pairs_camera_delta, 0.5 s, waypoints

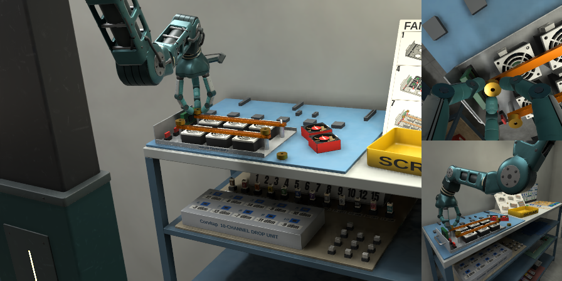R -37 -92 1667, 10 93 35, -3 36 -93, 25, tips 0 -20 153, 19 11 153, -17 10 153. Base. Camera 1444, -11 -93 -35

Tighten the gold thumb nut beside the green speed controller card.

position x=+0 y=-3 z=-1 rotation rx=-6.6 ry=-56.9 rz=-21.5 grip=+8 thumb thumb_x=+0 thumb_y=-5 thumb_z=+0 index index_x=+2 index_y=+1 index_z=-1 middle middle_x=-3 middle_y=+2 middle_z=-1 | base forward=+0 left=+0 turn_left=+0.0
